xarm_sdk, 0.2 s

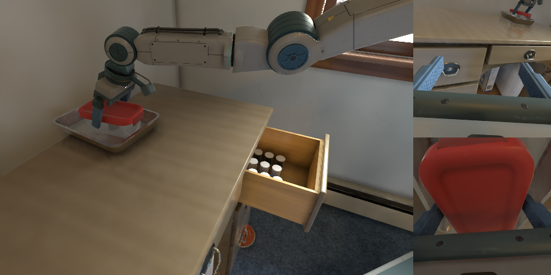R 764 -683 817, 32 -26 -91, 63 78 0, 110. L 745 184 802, 34 -94 -7, -93 -35 11, 110. Camera 721 -43 1155, -29 -76 -58, -94 35 2
right.set_servo_cartesian([764.2, -682.9, 817.0, -179.8, 24.7, 141.3])
right.set_gripper_position(850)
left.set_servo_cartesian([745.1, 184.3, 802.5, 123.8, -82.5, -13.6])
left.set_gripper_position(850)

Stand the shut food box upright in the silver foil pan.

right.set_servo_cartesian([761.9, -680.7, 832.7, -179.8, 24.8, 141.2])
left.set_servo_cartesian([745.0, 184.3, 802.6, 123.5, -82.6, -13.4])
